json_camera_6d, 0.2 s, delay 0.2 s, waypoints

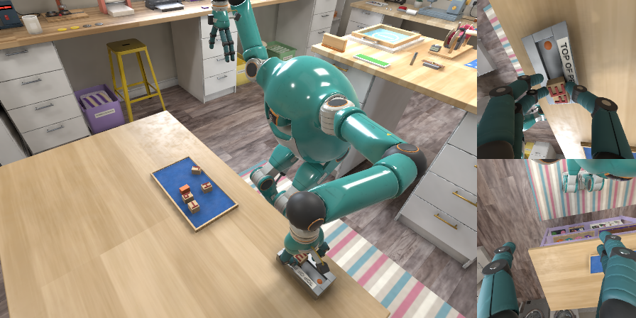R -71 -420 1057, -3 75 66, 53 57 -63, 126, tips 0 -75 146, 12 74 147, -12 74 147. L 160 246 678, 15 64 75, -93 35 -11, 29, tips 0 22 146, 12 -28 147, -12 -19 147. Base. Camera 686, 3 -75 -66
{"right": {"position": [-0.071, -0.420, 1.057], "rotation": [0.849, -0.330, 0.413, 0.528, 0.571, -0.628], "gripper": 0.126, "thumb": [0.000, -0.075, 0.146], "index": [0.012, 0.074, 0.147], "middle": [-0.012, 0.074, 0.147]}, "left": {"position": [0.160, 0.246, 0.678], "rotation": [0.334, 0.681, -0.652, -0.930, 0.352, -0.109], "gripper": 0.029, "thumb": [0.000, 0.022, 0.146], "index": [0.012, -0.028, 0.147], "middle": [-0.012, -0.019, 0.147]}, "base": [0.000, 0.000, 0.000]}

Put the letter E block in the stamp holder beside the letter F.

{"right": {"position": [-0.071, -0.420, 1.057], "rotation": [0.849, -0.330, 0.413, 0.528, 0.571, -0.628], "gripper": 0.126, "thumb": [0.000, -0.075, 0.146], "index": [0.012, 0.074, 0.147], "middle": [-0.012, 0.074, 0.147]}, "left": {"position": [0.162, 0.248, 0.683], "rotation": [0.329, 0.645, -0.689, -0.944, 0.252, -0.214], "gripper": 0.014, "thumb": [0.000, 0.016, 0.145], "index": [0.012, -0.028, 0.147], "middle": [-0.012, -0.009, 0.144]}, "base": [0.000, 0.000, 0.000]}
